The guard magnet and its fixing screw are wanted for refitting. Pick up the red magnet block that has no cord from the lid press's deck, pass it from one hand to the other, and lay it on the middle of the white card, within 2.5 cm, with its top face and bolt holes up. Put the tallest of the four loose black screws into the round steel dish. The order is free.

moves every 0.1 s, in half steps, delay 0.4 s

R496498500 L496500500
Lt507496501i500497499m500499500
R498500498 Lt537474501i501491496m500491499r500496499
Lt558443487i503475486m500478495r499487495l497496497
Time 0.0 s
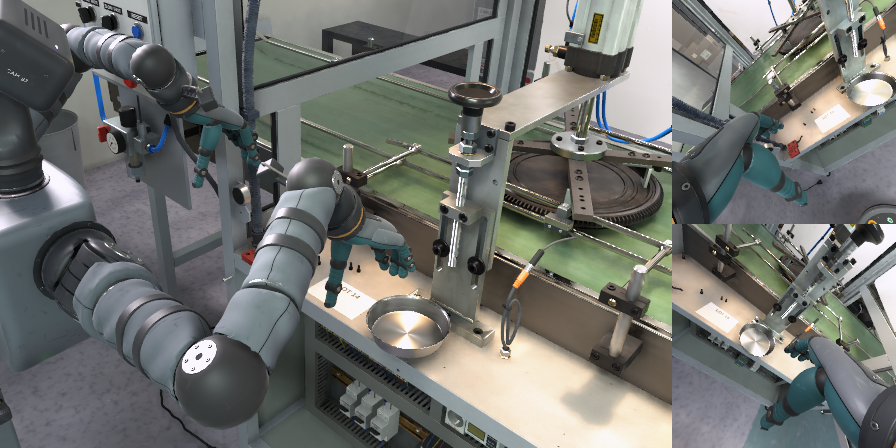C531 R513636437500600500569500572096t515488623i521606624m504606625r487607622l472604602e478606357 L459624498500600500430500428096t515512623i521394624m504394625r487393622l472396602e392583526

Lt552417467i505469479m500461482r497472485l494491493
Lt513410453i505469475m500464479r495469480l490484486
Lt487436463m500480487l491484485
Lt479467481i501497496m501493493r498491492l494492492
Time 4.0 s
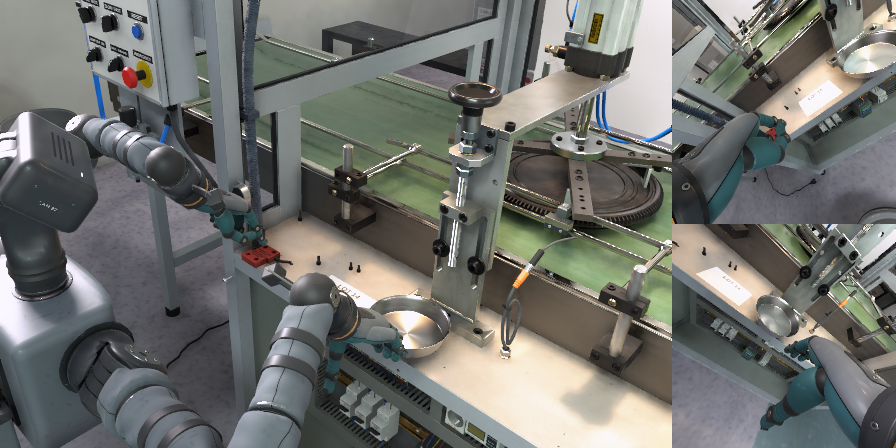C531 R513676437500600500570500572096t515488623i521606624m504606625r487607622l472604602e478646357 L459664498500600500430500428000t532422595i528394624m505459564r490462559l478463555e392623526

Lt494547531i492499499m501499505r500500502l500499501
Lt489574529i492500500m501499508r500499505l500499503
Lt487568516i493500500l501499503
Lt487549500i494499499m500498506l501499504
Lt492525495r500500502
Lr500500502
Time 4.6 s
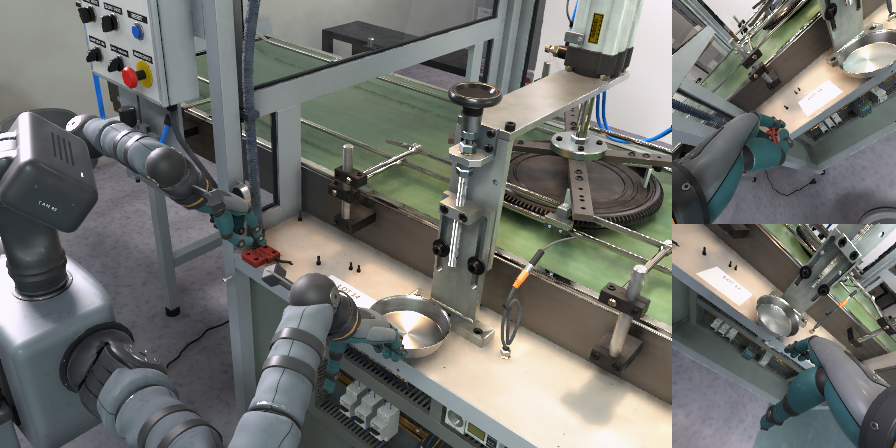C531 R513676437500600500569500572096t515488623i521606624m504606625r487607622l472604602e479646357 L459664498500600500430500428000t532436609i524395624m505459565r490462559l478463555e392623526

Lm500499501
Lr500499501
Lr500499501
hold
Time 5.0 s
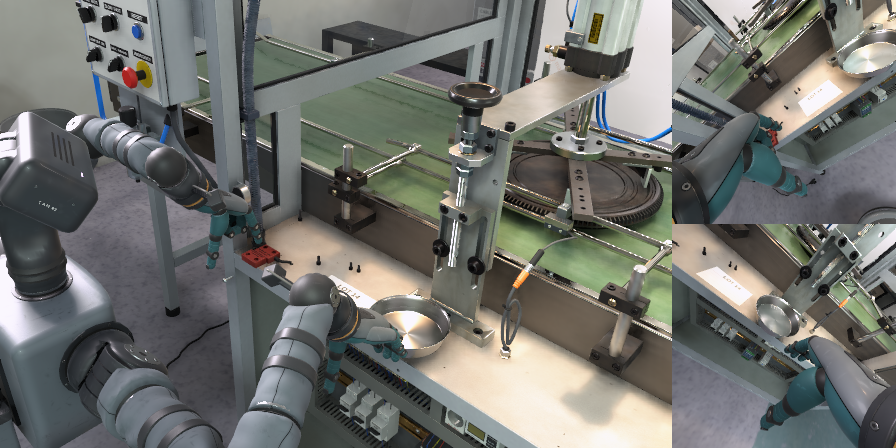C531 R513676437500600500569500572096t515488623i521606624m504606625r487607622l472604602e479646357 L459664498500600500430500428066t517507625i516395624m506457573r490461564l479461559e392623526

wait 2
L506506517505500506500t500499500i500504501
L514512539511500511500t500494501i500512501
R498500500 L522516552515500512500t500489501i500517501
L525518560518500514500t500485501i500514501
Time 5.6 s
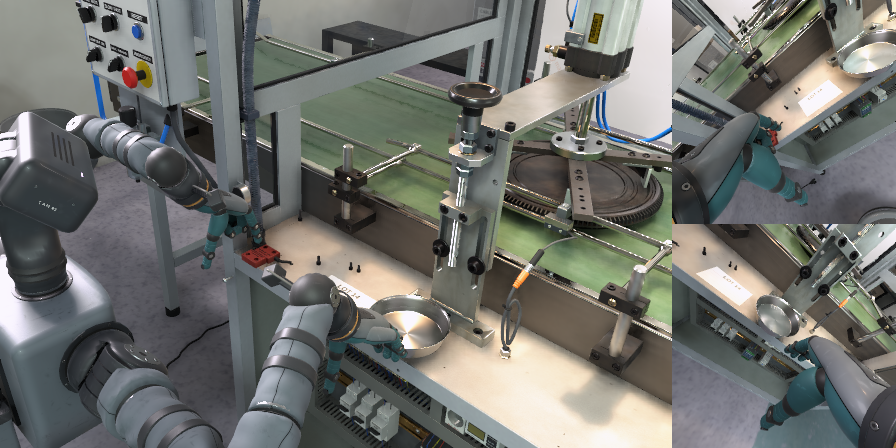C531 R513676437500600500569500572096t515488623i521606624m504606625r487607622l472604602e479646357 L459664498500600500430500428071t515512623i515395624m506456574r490460566l479461560e392623526

L527522563518502516500t500487500i500513500
L529524565520502516500t499488500i500513500
L531524565520502514500t499487500i500512500
L531524565520502514500t500487500i500505500
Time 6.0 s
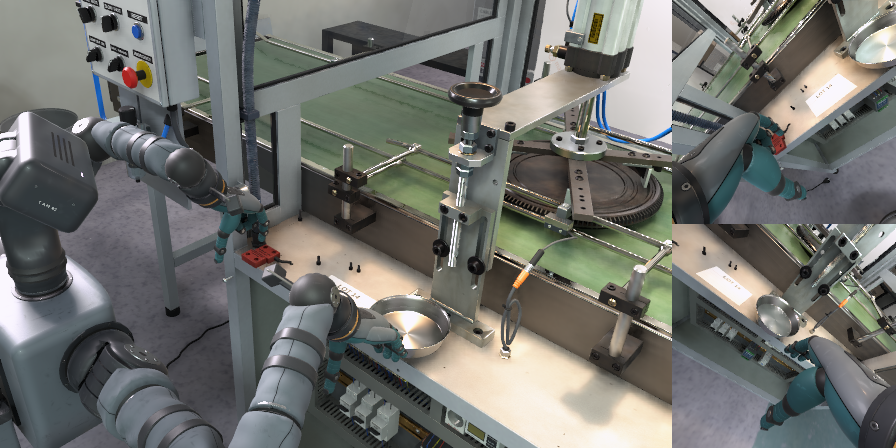C531 R513676437500600500570500572096t515488623i521606624m504606625r487607622l472604602e479646357 L463667507492599509430501428056t516504624i515409625m506456574r490460566l479461560e394624525

L533526565522504514500t500497500i500503500
L533526563521506512500t501486498i501516497m500500498r500499498l500500498
L533528563521506512500t500499500i500501500m501500500r500499500l501500500
L533528563521506512500t500501500i500499500m500500501r500500501l500500501
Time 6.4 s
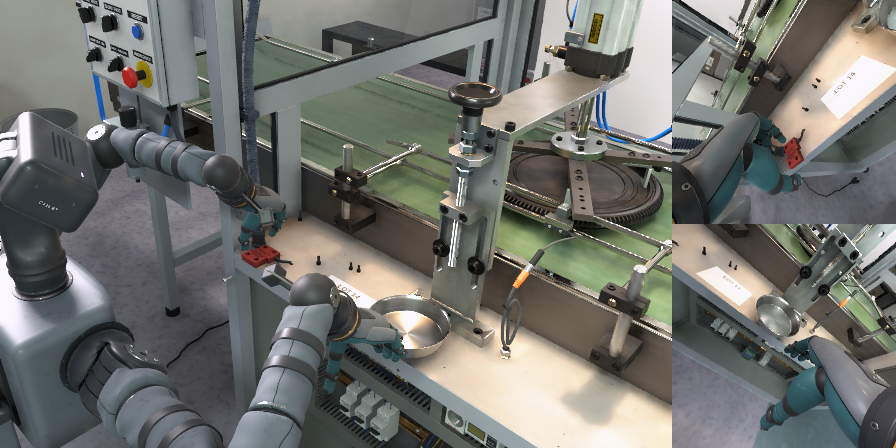C531 R513676437500600500570500572096t515488623i521606624m504606625r487607622l472604602e479646357 L469672522479595523429502430033t515488624i515424625m506456574r490460566l479461560e400627524

L529528565519508512500t500503501m500500501l500500501
L524524568520508514500i500497500
L518522570520506514500t500498500
L514520571518506516500
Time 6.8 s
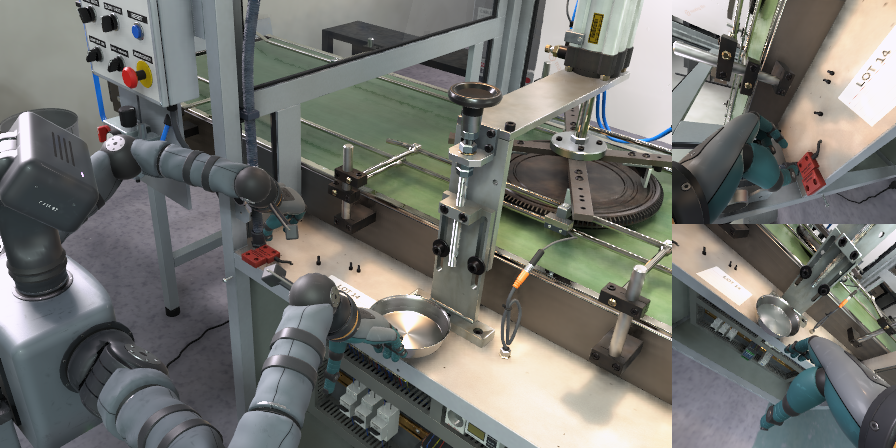C531 R513676437500600500570500572096t515488623i521606624m504606625r487607622l472604602e479646357 L477678537471587539426505433020t515479624i515431625m507457573r490459565l479461559e407631521

L508518570514506517500
L503514564514504515500
L498512559512504515500
L498510553509504513500
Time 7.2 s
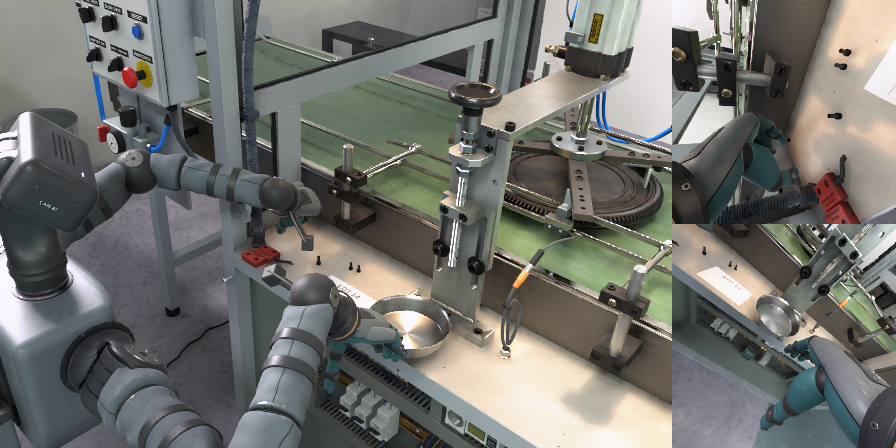C531 R513676437500600500570500572096t515488623i521606624m504606625r487607622l472604602e478646357 L482683553463577552423505437025t515481624i515426625m506457574r490460566l478461560e413637519

L497508545509504511500e517538492
L494506539507502511500e517540488
L494506533505502510500e519534486
L495502525505502506500
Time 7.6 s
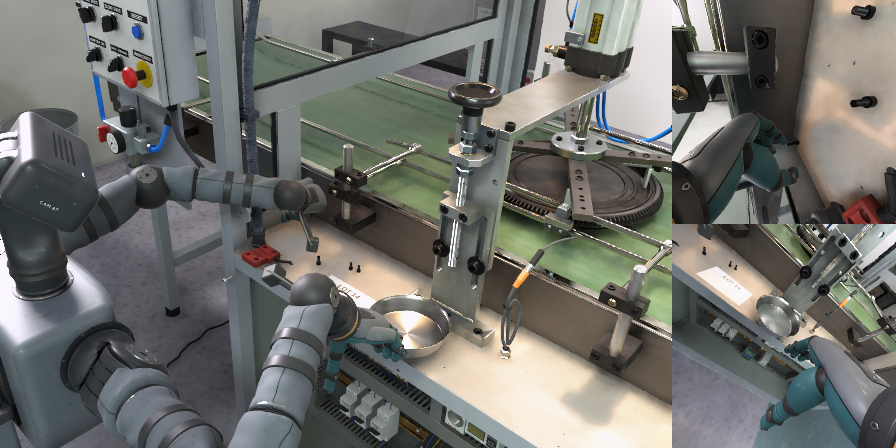C531 R513676437500600500569500572096t515488623i521606624m504606625r487607622l472604602e478646357 L483686567455567560420500439025t515481624i515426625m506457574r490460566l478461560e418643516

L495502513502500504500
hold
hold
hold
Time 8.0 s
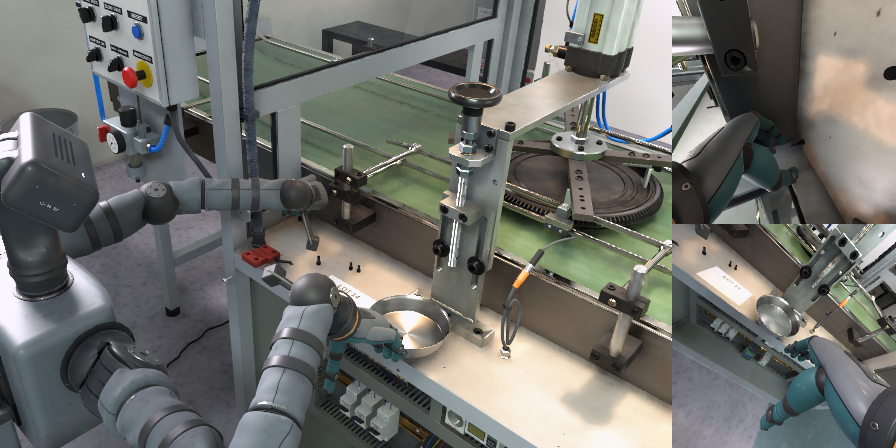C531 R513676437500600500570500572096t515488623i521606624m504606625r487607622l472604602e478646357 L483687576451560563420497441025t515481624i515426625m506457574r490460566l478461560e422650514

hold
hold
L492498499
L490498497
hold
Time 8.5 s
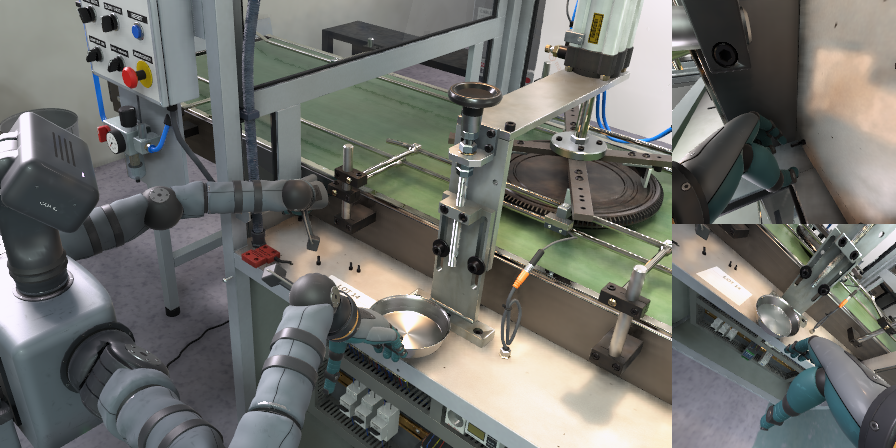C531 R513676437500600500570500572096t515488623i521606624m504606625r487607622l472604602e478646357 L483687577450559564420496441025t515481624i515426625m506457574r490460566l478461560e423652512

hold
hold
hold
L493504509
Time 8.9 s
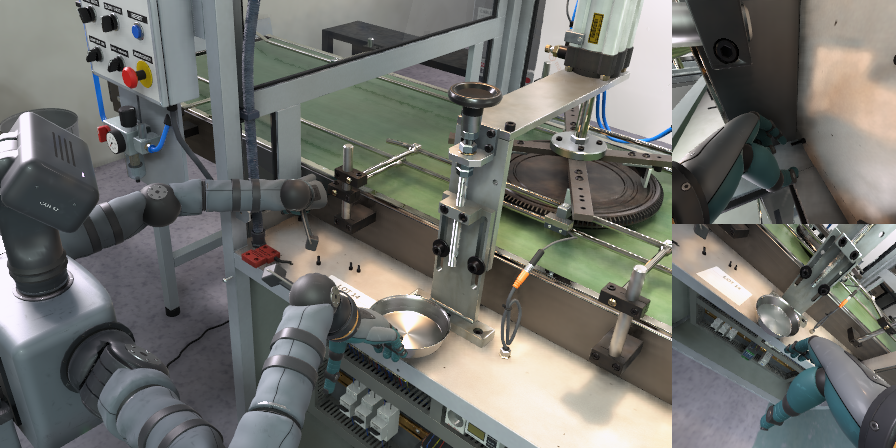C531 R513676437500600500570500572096t515488623i521606624m504606625r487607622l472604602e478646357 L482687577450559564420496441025t515481624i515426625m506457574r490460566l478461560e422651514

L490510517
L491518513
L494522505
L496522498e498522500
L496522498
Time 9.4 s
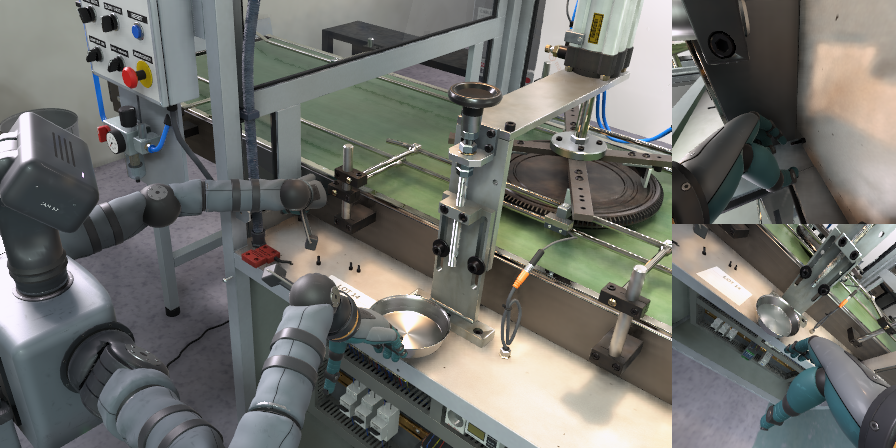C531 R513676437500600500570500572096t515488623i521606624m504606625r487607622l472604602e478646357 L482687578450559564420496440025t515481624i515426625m506457574r490460566l478461560e422651514

L494518499
L496512496
L494506497
L493502493
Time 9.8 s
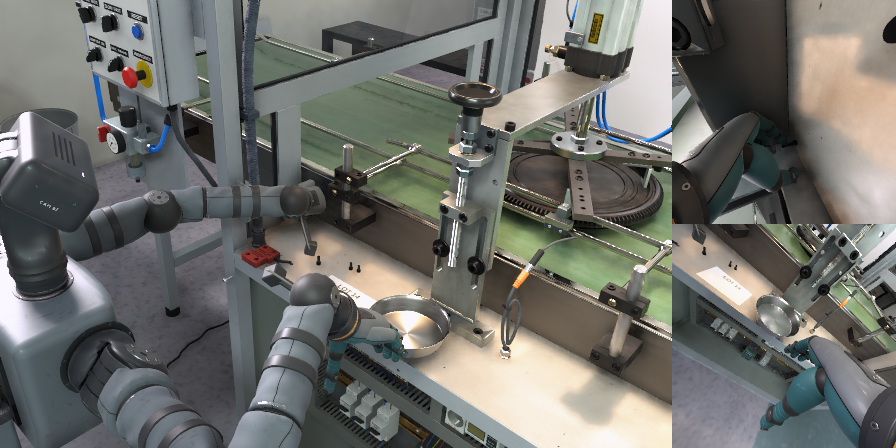C531 R513676437500600500569500572096t515488623i521606624m504606625r487607622l472604602e478646357 L482692579450559564420496441025t515481624i515426625m506457574r490460566l478461560e422655514

L491498491498498500500
L489496489496498500500
L489496487496496500500
L489498487496496502500
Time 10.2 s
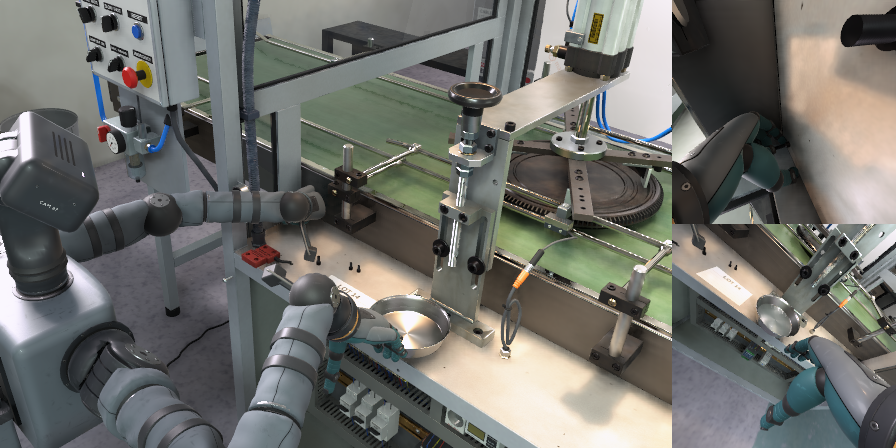C531 R513676437500600500569500572096t515488623i521606624m504606625r487607622l472604602e478646357 L481695579450559564420496441025t515481624i515426625m506457574r490460566l478461560e422657514

L490498485494496503500e502506496
L491498487494496503500
L489500489496496502500
L491498487496496502500
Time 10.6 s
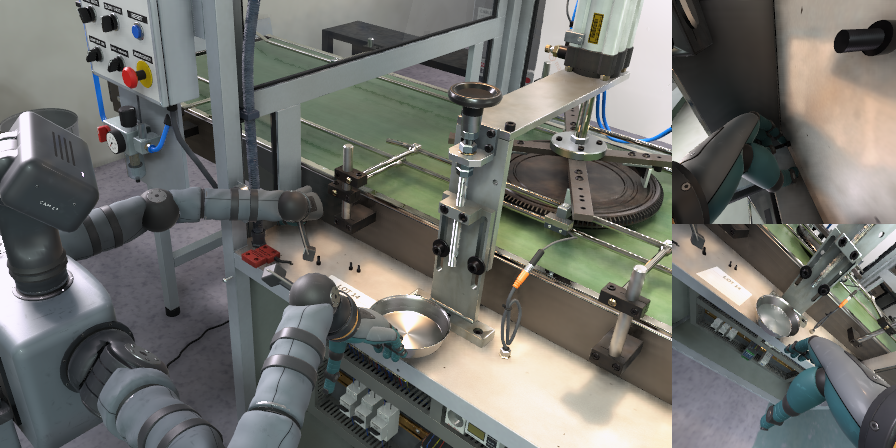C531 R513676437500600500570500572096t515488623i521606624m504606625r487607622l472604602e478646357 L480695577448560561421494439025t515481624i515426625m506457574r490460566l478461560e421655516

hold
L496498496
hold
hold
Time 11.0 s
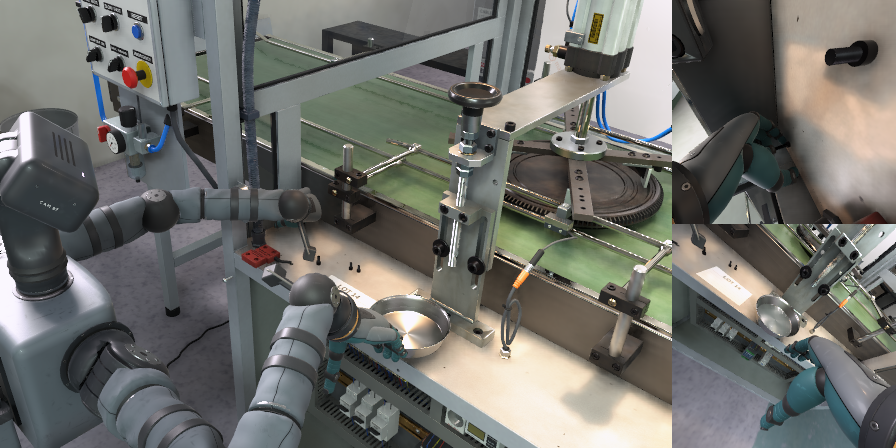C531 R513676437500600500570500572096t515488623i521606624m504606625r487607622l472604602e478646357 L478695574445561558423490437025t515481624i515426625m506457574r490460566l478461560e421656516

hold
L492498503500500498500
L490500505500498498500
L488500503
L488500499498498500500
L490498497498498498500
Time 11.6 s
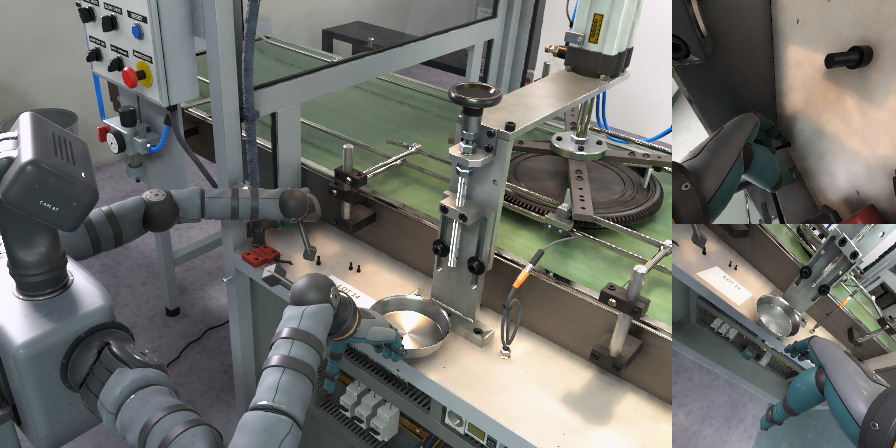C531 R513676437500600500569500572096t515488623i521606624m504606625r487607622l472604602e478646357 L478694573445561557423490437025t515481624i515426625m506457574r490460566l478461560e421655516

L495498492498496496500
L498498486498494496500
L498498482498494498500
L496498482498494498500
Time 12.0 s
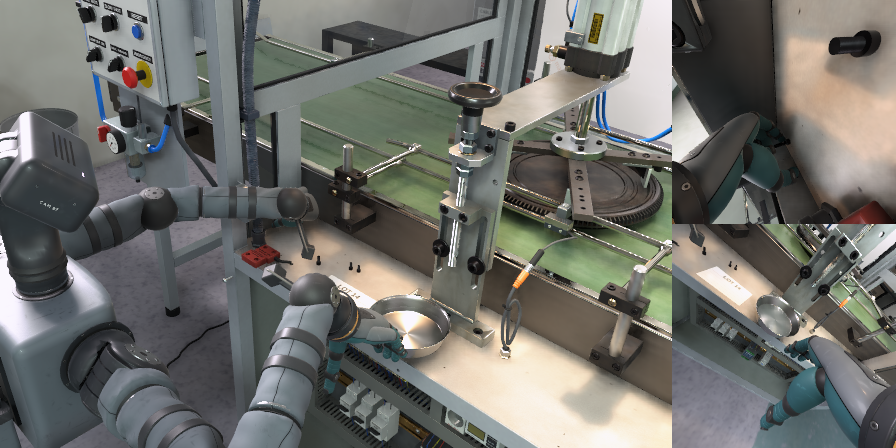C531 R513676437500600500569500572096t515488623i521606624m504606625r487607622l472604602e478646357 L477694574444562555424490436025t515481624i515426625m506457574r490460566l478461560e420655517

L496500484496492496500
L498500484496492496500
L498498482498494496500
L496498482498494496500
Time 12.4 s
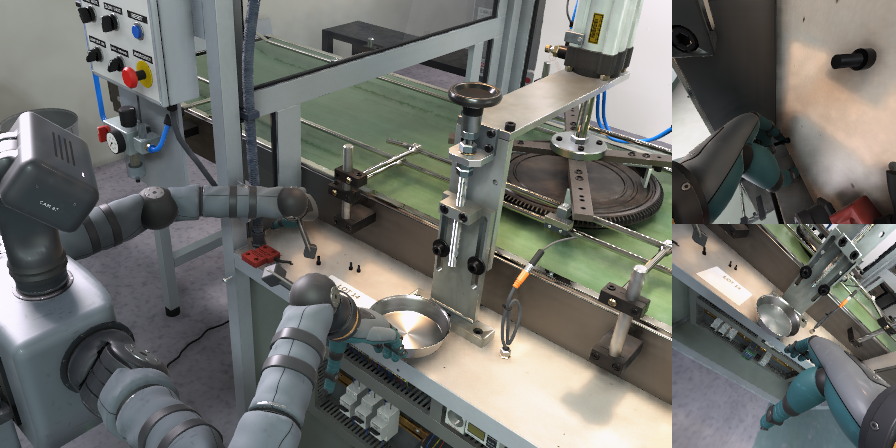C531 R513676437500600500569500572096t515488623i521606624m504606625r487607622l472604602e478646357 L476694571443564552427490433025t515481624i515426625m506457574r490460566l478461560e420654517

L495498487498494496500
L497498490498496498500
hold
hold
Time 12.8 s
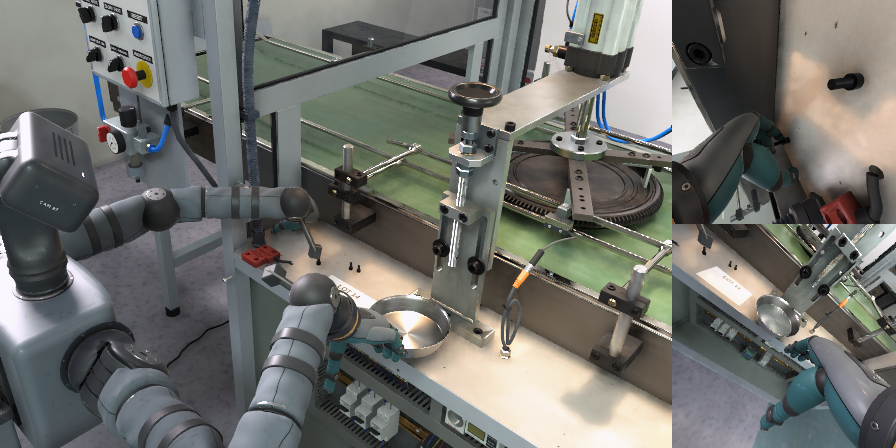C531 R513676437500600500570500572096t515488623i521606624m504606625r487607622l472604602e478646357 L477694568443567548430490429025t515481624i515426625m506457574r490460566l478461560e421654515

hold
L500500502
L504502502500498498500
L502502498
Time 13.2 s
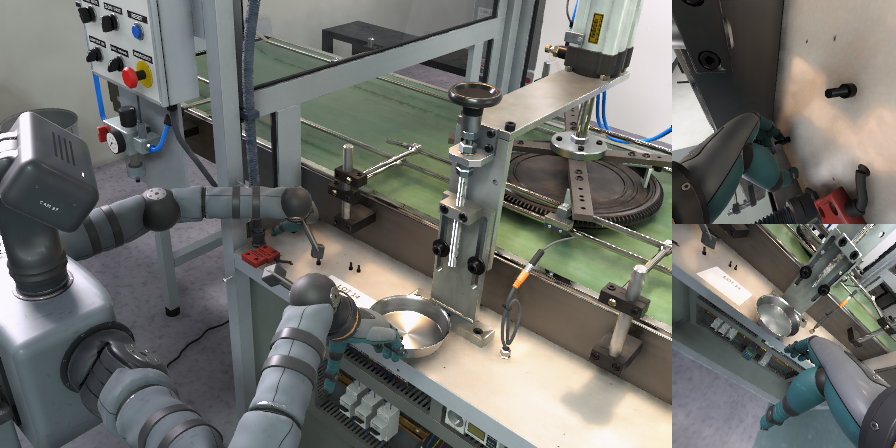C531 R513676437500600500570500572096t515488623i521606624m504606625r487607622l472604602e478646357 L477694566442568545432490427025t515481624i515426625m506457574r490460566l478461560e422654514

L497500492500498498500
L495500487498496498500
L496500484498496498500i500500501
L496500482500496496500
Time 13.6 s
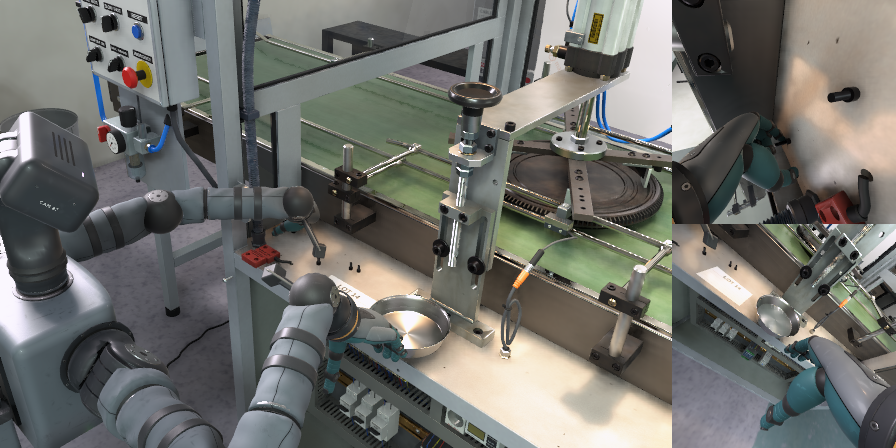C531 R513676437500600500569500572096t515488623i521606624m504606625r487607622l472604602e478646357 L478694566442568544433490427025t515481624i515426625m506457574r490460566l478461560e423654512

L496500482500496496500
L496500482498496498500i500502500
L496500480498496498500
L496500482498496498500
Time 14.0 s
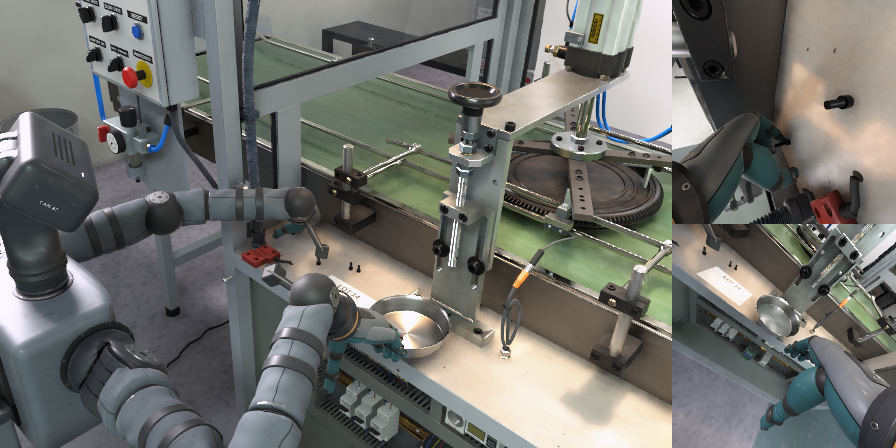C531 R513676437500600500570500572096t515488623i521606624m504606625r487607622l472604602e478646357 L478694564442569542434490425025t515481624i515425625m506457574r490460566l478461560e424654512

L495498487498496498500i501502500
hold
L496494502i501502499
L497484506
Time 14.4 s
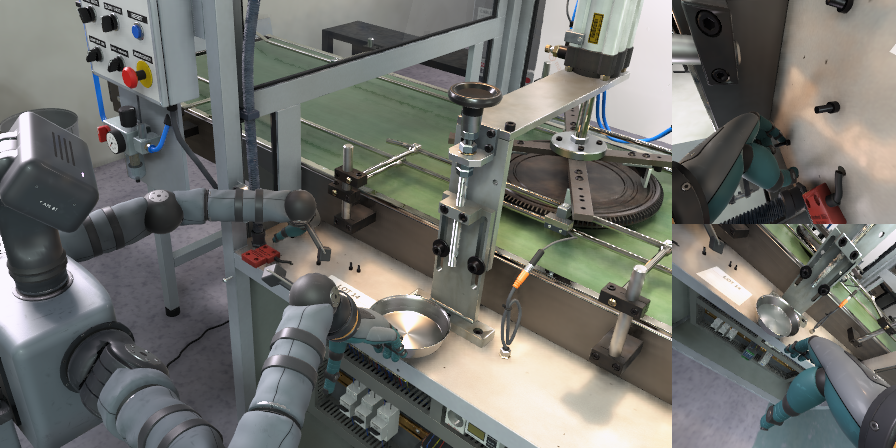C531 R513676437500600500570500572096t515488623i521606624m504606625r487607622l472604602e478646357 L478694560442571540436491424025t515481624i514425626m506457574r490460566l478461560e423654512

L498472504
L496466502i500499500
L496466500
L496468498
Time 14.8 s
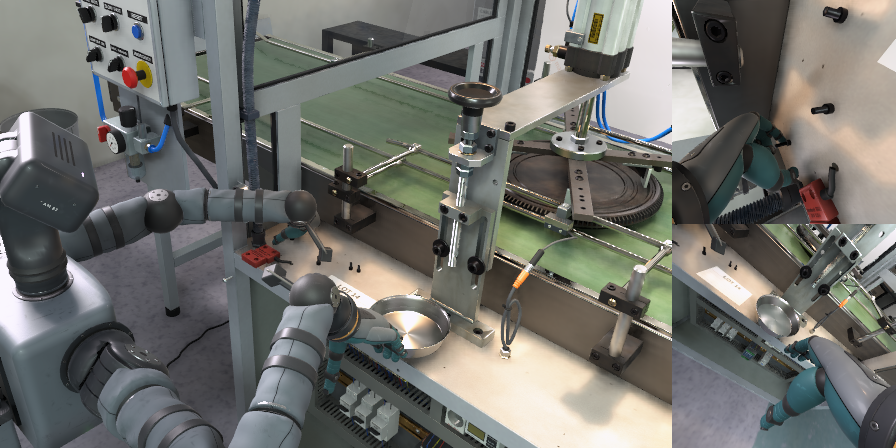C531 R513676437500600500570500572096t515488623i521606624m504606625r487607622l472604602e478646357 L478694558442572539437491422024t515481624i515426626m506457574r490460566l478461560e424653512

L496472496
L494482497
hold
hold
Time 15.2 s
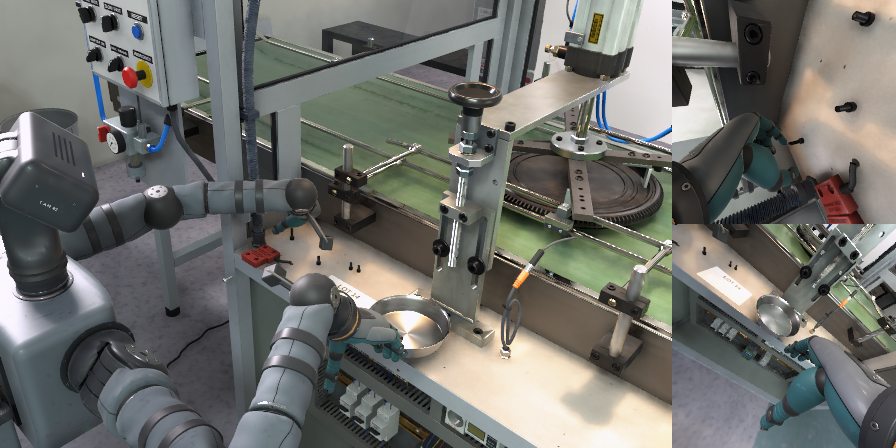C531 R513676437500600500569500572096t515488623i521606624m504606625r487607622l472604602e478646357 L478687559442572539437491422024t515481624i515427625m506457574r490460566l478461560e424650511

hold
hold
hold
Ri499500500m500493500r500499500
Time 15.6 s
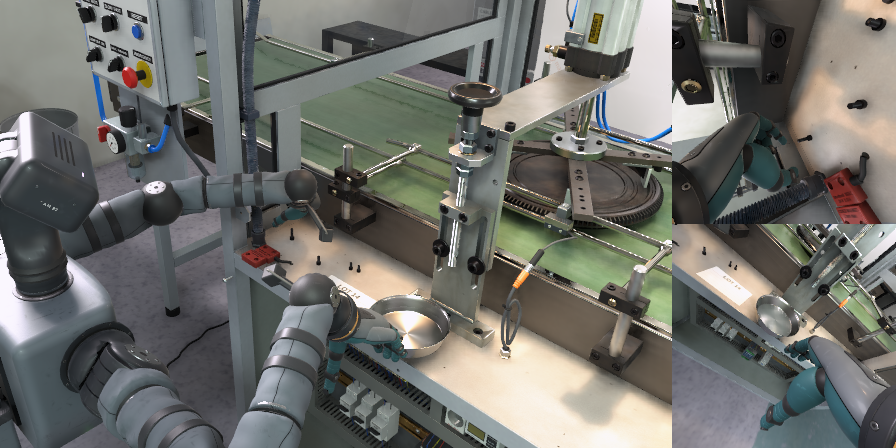C531 R513676437500600500570500572096t515488623i521606624m504606625r487607622l472604602e478646357 L478684559442572539437491422024t515481624i515426625m506457574r490460566l478461560e424648510

Ri497500500m500467494r500480501l501492504
Ri495500500m501444473r501448487l503463506
Ri495500500m502448456r502437457l507439486
Rm501470460r502456447l507444457
Rr502484459l505472452
Rr501498486l501496470
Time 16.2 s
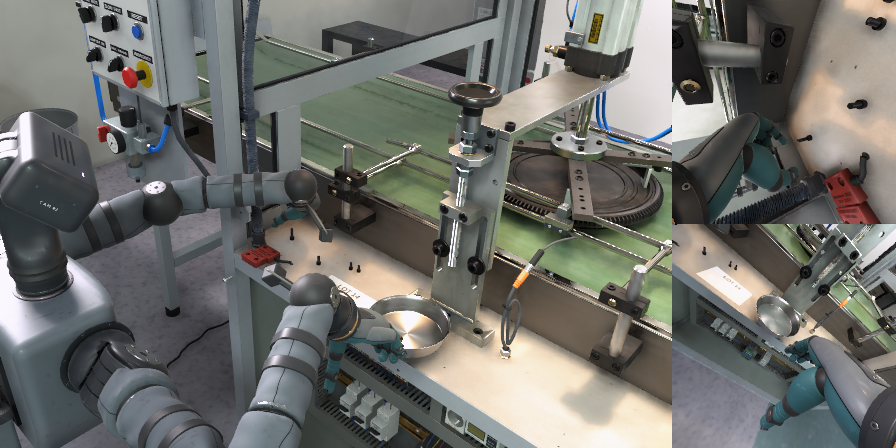C531 R513676437500600500569500572093t515488623i519606624m504586623r487595623l472600605e478646357 L478684559442572539437491422024t515481624i515426625m506457574r490460566l478461560e424648510

Rm501500494r500500498l500501493
Rr500500498l500500498
Rr500501496
hold
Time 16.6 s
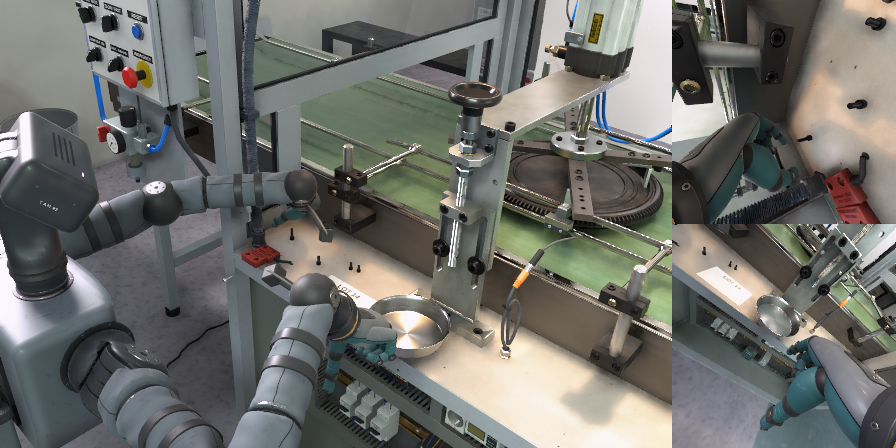C531 R513676437500600500570500572072t515488623i515605624m506544579r490540570l479538565e478646357 L478684559442572539437491422024t515481624i515426625m506457574r490460566l478461560e424648510

Rl500500499
hold
hold
Rt500505502i500490502 L499496490499498490500
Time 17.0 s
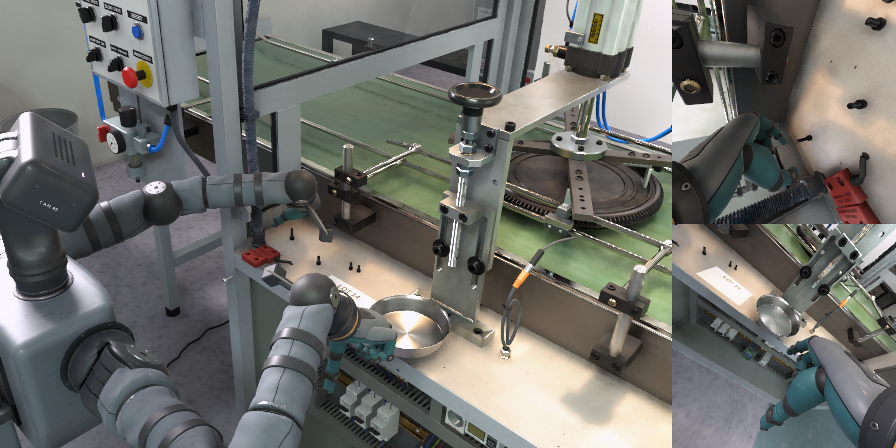C531 R513676437500600500570500572072t515488623i515605624m507544574r490540567l479539560e478646357 L478684559442572539437491422024t515481624i515426625m506457574r490460566l478461560e424648510

R496500502t500510501i500484500 L502492482498496480500
R494500505t500511501i500484497 L504490477497494474500
R495500507t500511500i500488491 L503488472497494470500
R495500509t500510496i501489484 L502490468496496466500
R495500511502500502500t500511489i501489486 L501492468496496464500
R495500513t500513483i501490491 L497494468494496464500e465510534
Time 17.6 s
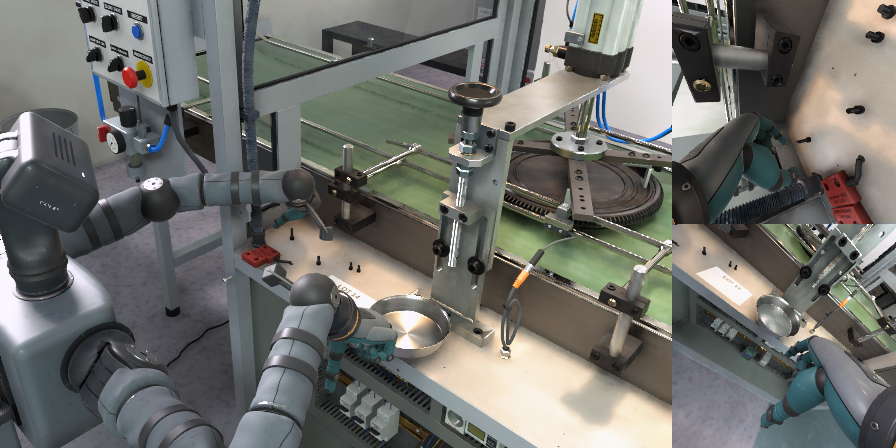C531 R513676437500600500570500572063t515492624i515596625m507544574r490541566l479539560e479646357 L479683557447576537438495422024t515481624i515426625m506457574r490460566l478461560e422647513

R494500515t500510486i501490498 L492496467494498464500
R490502519500498502500t501511491i501489500 L490502467496500466500
R490502523502496502500t501510497i500495500 L488502465496500466500
R491502529502498502500t502511499i501495500 L486506465494502464500
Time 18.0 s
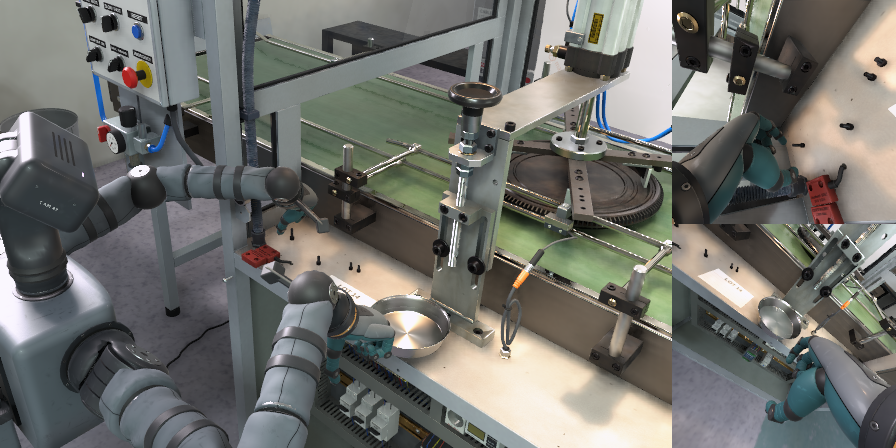C531 R512677439499600500569500572039t516507621i516578610m507544574r490541566l479539560e481648359 L481682550466588534441508420024t515481624i515426625m506457574r490460566l478461560e415645520

R490502533502500504500t500503500i500498499 L482508466496502464500
R486504538502498504500t500504498i502491496m500500498r500500498l500501498 L476510464498500466500
R484504540502498504500t500497500i500499500m499500500r500499500l501500500 L472510463500498466500
R483504546504498504500t501503500 L468510463502492468500e475512513
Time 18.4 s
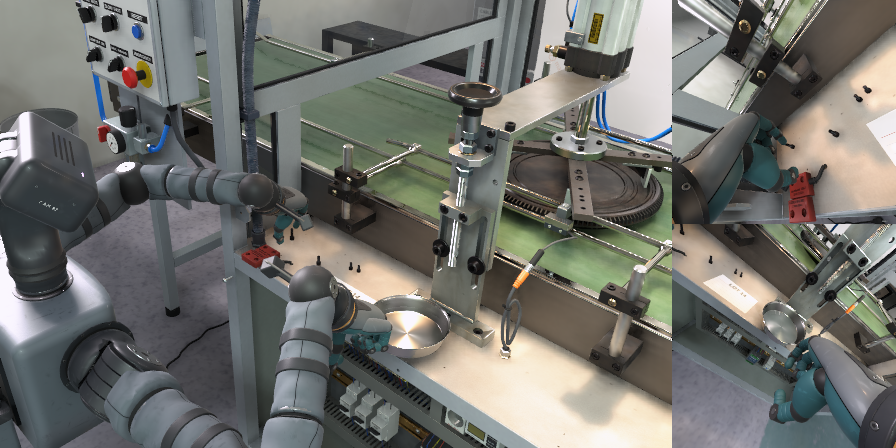C531 R511677444498600501568501573020t516521607i517567608m507544574r490541566l479539560e488657365 L480682542491595531445521419024t515481624i515426625m506457574r490460566l478461560e406648528

R483504550504498504500t500501500i499501501m500500501r500500501l500500501 L464512464505488469500e487500505
R484504552504496504500t500509497i501492497m500500498r500501498l500501498 L462512466507482473500e504496498
R482504556504496504500t500502500i500501500m501500500r500501500l500501500 L460510468509478475500e517494492
R480506558505498506500m500500501l500500501 L460510468510474479500e529484487
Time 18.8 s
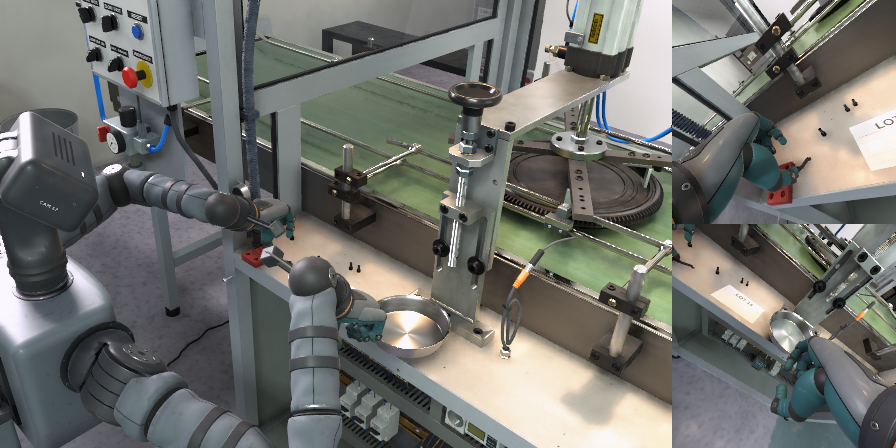C531 R509678452495600504568501574011t517526605i518561606m506544573r490540565l479539559e495668378 L477684534517594529452534419024t515481624i515426625m506457574r490460566l478461560e397653534

R478506561505498506500l500499501 L461512470508474481500e543450469
R479506565505498506500 L461510472510472483500e554402446
R477504569507496505500 L459508478510468485500t500503500i500496500e562390423
R476504571507496505500 L458506484511466487500t500509500i500491500e557414417
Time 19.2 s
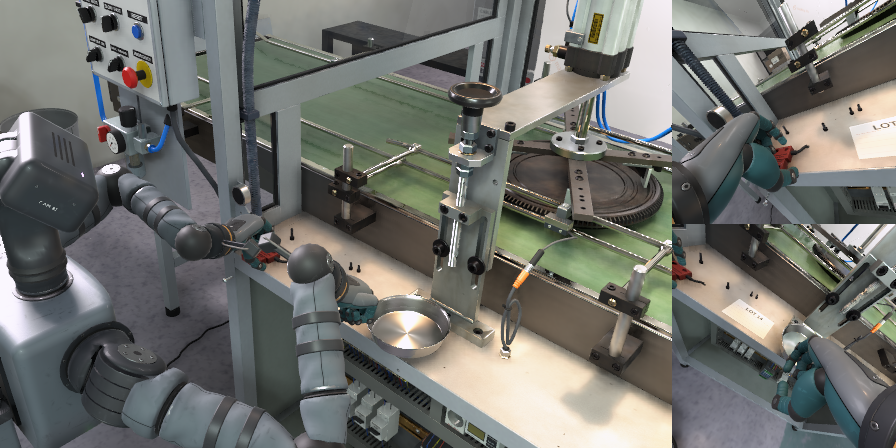C531 R506679464491599507566501575005t517531605i519559606m506544573r490541565l479540558e499672390 L469686527533586538472547417024t515481624i515426625m506457574r490460566l478461560e397652534

R474506575507498505500 L458504488508466485500t500511500i500489500e548444424
R472506577507498505500 L461504492504468483500e536466440
R472506577507496505500 L461504496500468482500e524480459
R471506584507496505500 L464504502496470478500e512490479
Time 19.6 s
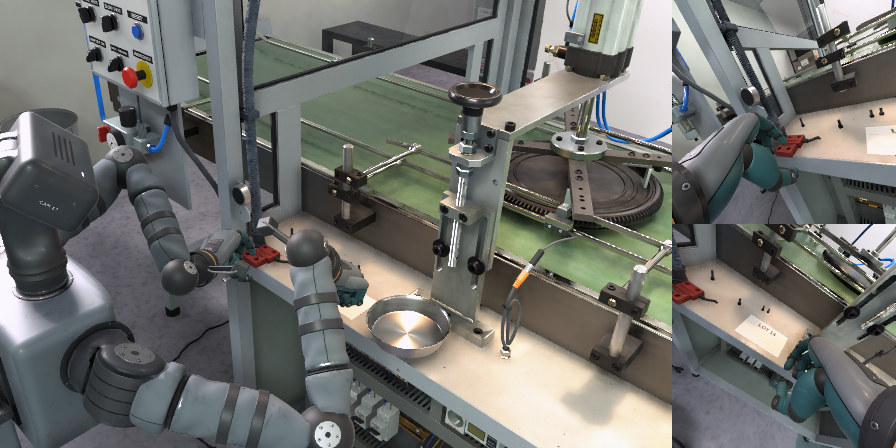C531 R501681481486598510564501577010t517529606i518565607m506544574r490541566l478539559e501675408 L460689521536577553500556417026t515482624i515424625m506457574r490460566l478461560e411631518

R469508588507498507500 L467504508493474477500e500496498
R466508590507498507500 L469502513489478475500e487498513
R464508590507496505500 L474500517487482473500e478490519
R464508592509496505500 L476500521485486471500e472482517
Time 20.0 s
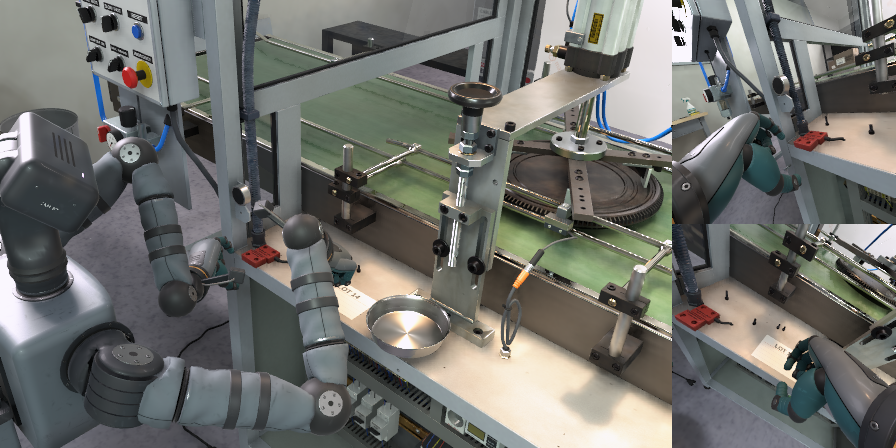C531 R496682496481597513562501578010t517529606i518565607m506544574r490541566l478539559e500676419 L452690521533572562524557421041t515491624i515415625m506457574r490460566l478461560e416627510

R466508592509498507500 L479500524485488471500e462484524
R468508592507498507500 L481498528483490472500e453490533
R470508590507496507500 L483498530483492472500
R473508583509496507500 L487498528485496475500
